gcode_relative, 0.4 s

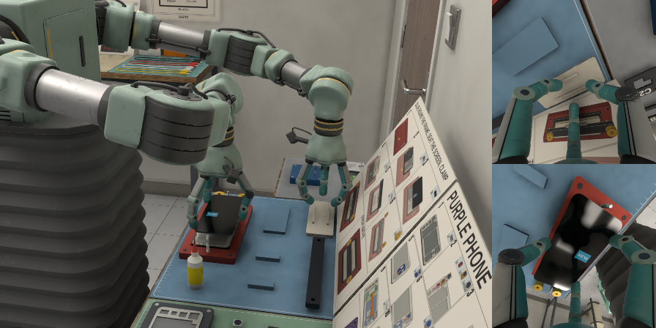R 399 -11 57, 0 -1 -100, -100 0 0, 103, tips 0 -48 149, 55 36 147, -55 36 146. L 603 114 49, 0 0 -100, 0 100 0, 42, tips 0 29 146, 25 -15 146, -25 -15 146. Base. Camera 611 -965 583, -15 91 -40, 99 17 2

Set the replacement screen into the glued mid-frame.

T1 G91 G1 X-0.2 Y0.7 Z-7.2 A0.0 B0.0 C0.0 S88.1
T2 G91 G1 X0.0 Y0.0 Z0.0 A0.0 B0.0 C0.0 S42.8
